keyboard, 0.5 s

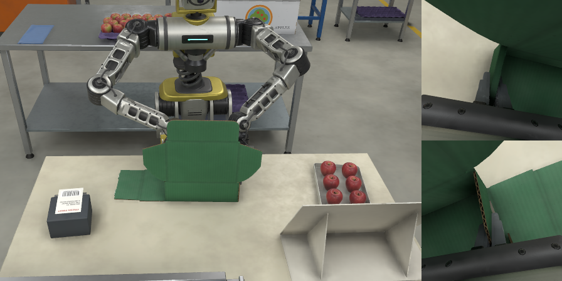R -113 1044 1226, -6 92 -38, -99 0 14, 3. L 121 1013 1227, 0 95 -31, -100 0 -2, 9. Base. Camera 1062, 2 57 82, 100 -3 0

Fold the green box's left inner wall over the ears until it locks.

R> x3 L> a2 f25 x1
